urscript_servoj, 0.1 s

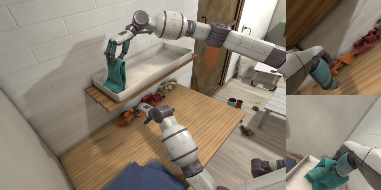R joints 137 19 -86 47 133 -54 -41, 990 36 493, 20 39 -90, 40 80 44, 4, tips 21 50 151, 27 75 155, 5 74 155. L joints 74 22 -36 98 25 -61 12, 897 32 106, 40 -6 -92, -80 46 -38, 60, tips 21 -18 153, 30 -98 155, 6 -99 155. Torso joints 374. Base. Camera 542 664 844, 36 -71 -61, -92 -38 -11
servoj([2.3844, 0.3274, -1.5065, 0.8244, 2.3140, -0.9373, -0.7217]) # right
rq_move(245) # right
set_thumb([0.021, 0.050, 0.151]) # right
set_index([0.027, 0.075, 0.155]) # right
set_middle([0.005, 0.074, 0.155]) # right
servoj([1.2977, 0.3812, -0.6357, 1.7023, 0.4359, -1.0729, 0.2039]) # left
rq_move(126) # left
set_thumb([0.021, -0.018, 0.153]) # left
set_index([0.030, -0.098, 0.155]) # left
set_middle([0.006, -0.099, 0.155]) # left
set_torso([0.374])
set_base([0.000, 0.000, 0.0000])

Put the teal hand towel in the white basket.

servoj([2.3754, 0.3600, -1.5070, 0.8651, 2.3036, -0.9476, -0.7176]) # right
rq_move(255) # right
set_thumb([0.025, 0.076, 0.140]) # right
set_index([0.029, 0.051, 0.146]) # right
set_middle([0.007, 0.062, 0.149]) # right
set_thumb([0.021, -0.017, 0.153]) # left
set_base([0.000, 0.000, 0.0001])
